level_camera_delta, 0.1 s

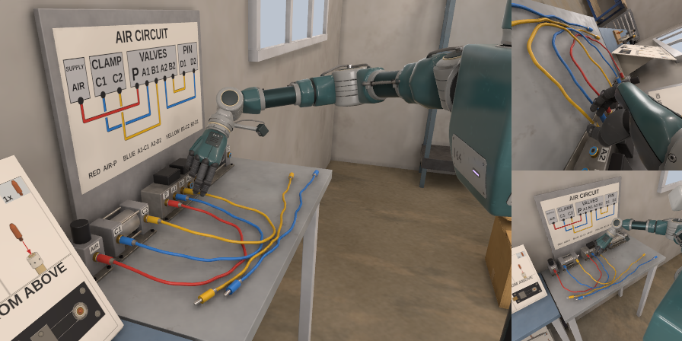R -131 398 892, -36 93 -3, -8 -6 -99, 22, tips 15 29 124, 24 66 125, 6 65 125, -10 41 63, -21 40 56. Base. Camera 454, 0 37 93, 100 0 0

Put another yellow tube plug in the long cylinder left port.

R521476507499509498499t500500500i500498500m500501500r500500502l500500502
